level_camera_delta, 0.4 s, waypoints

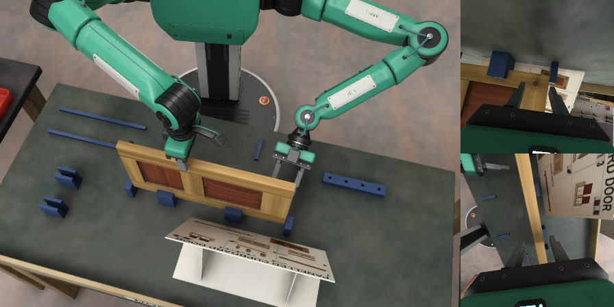R -109 942 495, 0 100 -1, -27 -1 -96, 51. L 142 1153 501, -33 48 -82, 93 0 -37, 50. Base. Camera 1244, -1 88 47, 100 1 0

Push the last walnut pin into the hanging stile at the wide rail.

R450440535501500500500 L526464520500528500500 B500500499
